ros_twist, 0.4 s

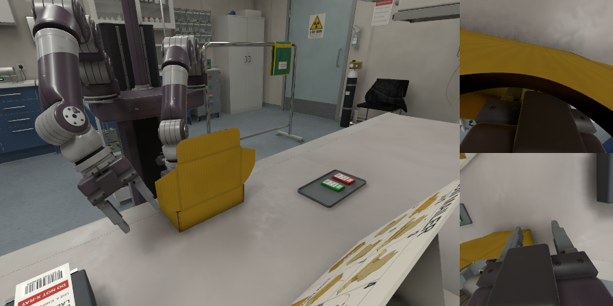R 593 -252 122, 28 36 -89, -4 -92 -38, 60. L 504 -107 22, 10 0 -99, 1 -100 0, 47. Base. Camera 1037 -339 428, -74 55 -39, 60 80 -3

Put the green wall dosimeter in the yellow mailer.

right_twist: {linear: {x: 0.000, y: 0.000, z: 0.000}, angular: {x: 0.00, y: 0.00, z: 0.00}}
right_gripper: {position: 0.060}
left_twist: {linear: {x: -0.001, y: 0.002, z: 0.057}, angular: {x: 0.00, y: 0.03, z: 0.00}}
left_gripper: {position: 0.047}
cmd_vel: {linear: {x: 0.000, y: 0.000}, angular: {z: 0.000}}
